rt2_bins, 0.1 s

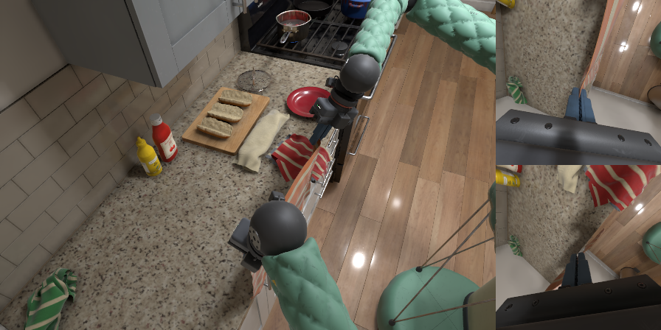R 678 19 726, 37 26 -89, -68 -58 -45, 2. L 736 391 727, 33 -10 -94, -93 14 -34, 2. Base. Camera 594 642 1366, 28 -58 -76, -94 -34 -8

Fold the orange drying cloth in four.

0 128 128 128 128 128 128 255 128 128 128 128 128 128 255 128 128 128
